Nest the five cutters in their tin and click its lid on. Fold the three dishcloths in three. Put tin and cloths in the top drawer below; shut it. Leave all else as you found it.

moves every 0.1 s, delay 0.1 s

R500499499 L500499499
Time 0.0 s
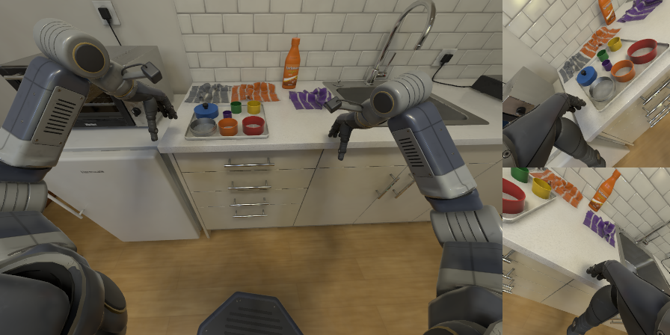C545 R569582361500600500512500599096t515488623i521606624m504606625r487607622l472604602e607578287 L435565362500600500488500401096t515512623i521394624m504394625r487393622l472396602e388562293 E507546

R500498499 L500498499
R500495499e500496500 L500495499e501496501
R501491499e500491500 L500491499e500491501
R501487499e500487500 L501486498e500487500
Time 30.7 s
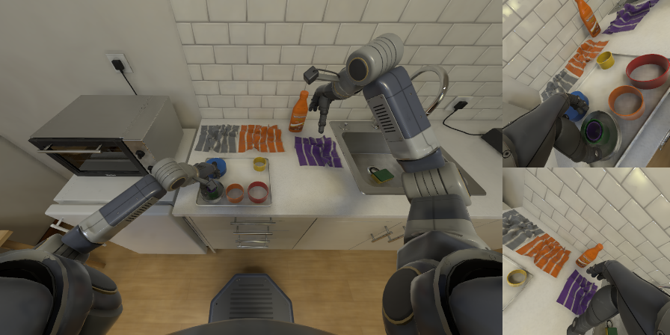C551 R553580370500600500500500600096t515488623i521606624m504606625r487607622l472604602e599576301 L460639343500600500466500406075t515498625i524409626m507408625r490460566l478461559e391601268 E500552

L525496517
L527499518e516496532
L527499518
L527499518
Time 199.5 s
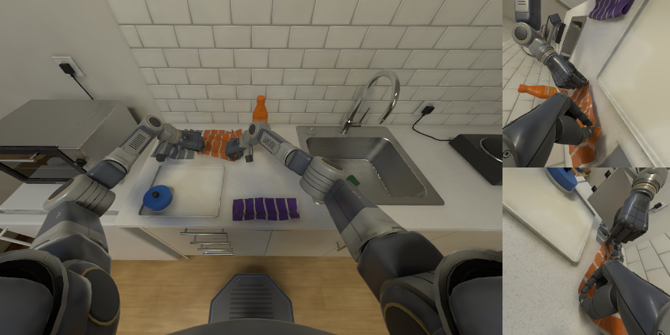C551 R480652389502598522401499512000t516539621i517554623m507544565r491540558l479540553e546587314 L438641391500590543400500500000t515461626i517448626m506455564r490458557l478458551e402586297 E500552

R502489498503498500500t501507498i501493498m500501498r499501499l500501498e509495503 L501494498e498494502
R502484498504498500500t500503500i500497500r499501499e510497502 L501492497
R502483498504498500500t500501500i500499500r499501499 L501491497
R502484498504497500500t500502500i500498500r500502499 L501492497
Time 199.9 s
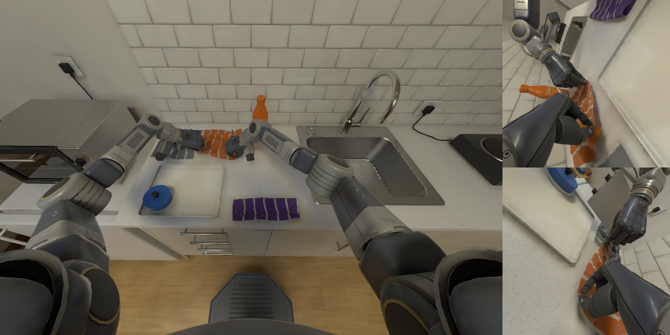C551 R480648389502597525400499510000t516539622i517554624m507545563r490542557l478542551e551586314 L438639391500590543400500500000t515461626i517448626m506455564r490458557l478458551e401584297 E500552

R502484498504497500500t500503499m500500501r500501500l500500501 L501493498
R502484498504498499500 L501493498
R501483498504498499500t500504499i500497499 L501492497
R501483498504497500500 L501492497
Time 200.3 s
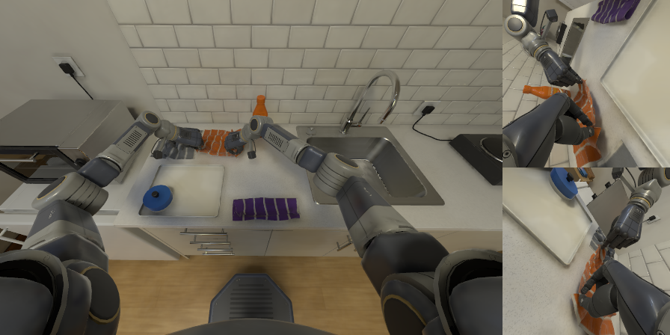C551 R481641389501595531400500506000t515539623i516554624m507545563r490543556l478542551e555585315 L438636391500590543400500500000t515461626i517448626m506455564r490458557l478458551e400583296 E500552

R502484498504497500500 L501492497
R502485498504497500500i501496499 L501492498
R502488498503498500500 L501494498
R502492499502499500500 L501496498
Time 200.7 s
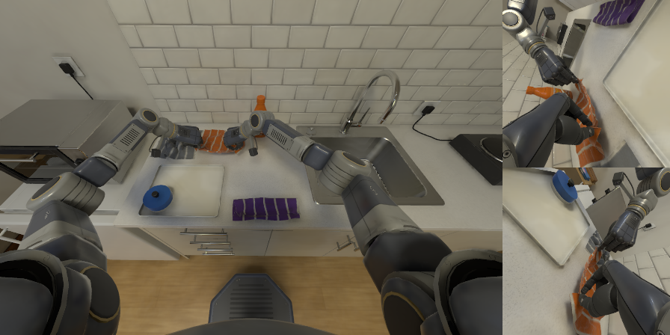C551 R481634389500593537400500501000t515539623i516554624m507545563r490543557l478542552e559583315 L438633390500590543400500500000t515461626i517448626m506455564r490458557l478458551e399582296 E500552

R501496499t500504499
hold
hold
hold
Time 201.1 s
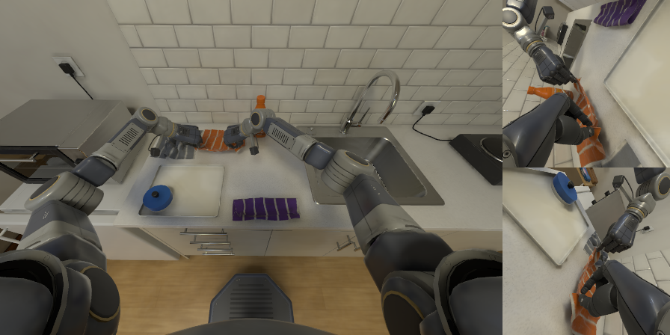C551 R481632389500592539400500500000t515539623i517554625m507545563r490543557l478542552e560583315 L438632390500590543400500500000t515461626i517448626m506455564r490458557l478458551e398581296 E500552

R501494499 L502494499
R502488499501500500500e502491503 L502488499501500500500
R503480500502500500500 L502480500
R503475501503500500500 L502474500501500500500
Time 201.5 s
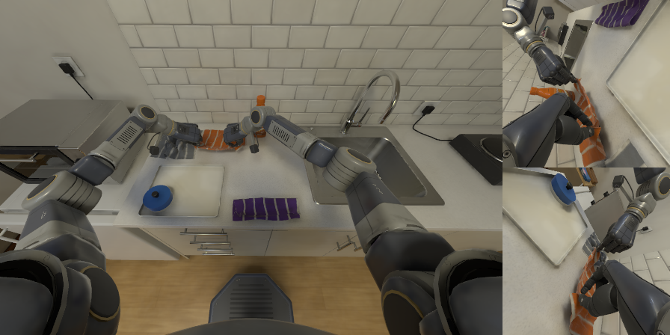C551 R481629389500592540400500500000t515539623i517554625m507545563r490543557l478542552e560581316 L438629390500590544400500500000t515461626i517448626m506455564r490458557l478458551e398580296 E500552

R504472501503500500500 L503472500
R504472501503500500500 L503472500501500500500e498485504
R503472501503500500500 L502471501502500500500
R503472502502500500500 L502471501
